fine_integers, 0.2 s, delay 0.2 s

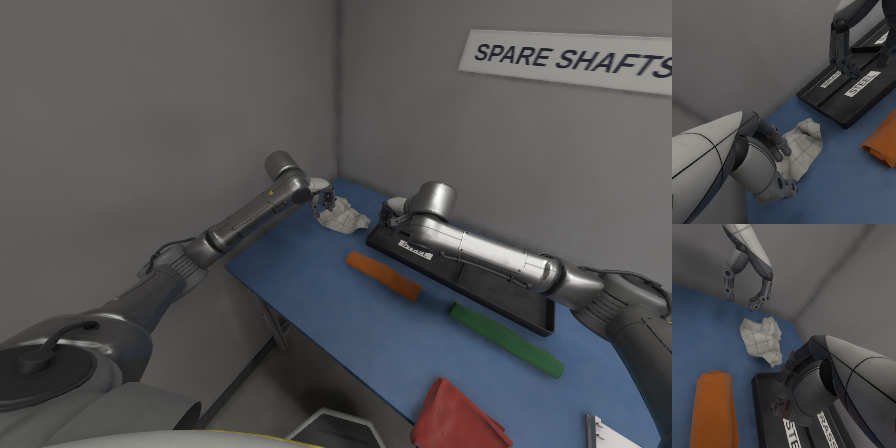R 641 -40 140, 6 3 -100, 89 46 6, 23, tips 16 32 134, 24 71 135, 6 72 135, -11 73 132. L 694 180 135, 3 -2 -100, -85 52 -4, 34, tips 14 -26 134, 25 -76 135, 7 -76 136, -11 -76 131. Base. Head 12 44. Camera 137 17 635, 70 15 -70, 21 -98 0
64130,-3975,14020,16113,26546,825,2310,1561,3229,13354,2441,7099,13462,634,7218,13466,-1115,7328,13150,69406,17969,13468,-15239,27287,-584,3397,1444,-2560,13437,2497,-7557,13542,651,-7596,13573,-1117,-7631,13142,0,0,0,2094,7692

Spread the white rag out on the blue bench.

70199,-851,11476,13618,27945,805,2803,1464,2829,13420,2468,7267,13495,632,7325,13491,-1117,7325,13153,73973,19323,10502,-14996,27419,-450,3402,1435,-2601,13430,2494,-7562,13540,649,-7601,13570,-1115,-7635,13138,5,3,2,2066,7709
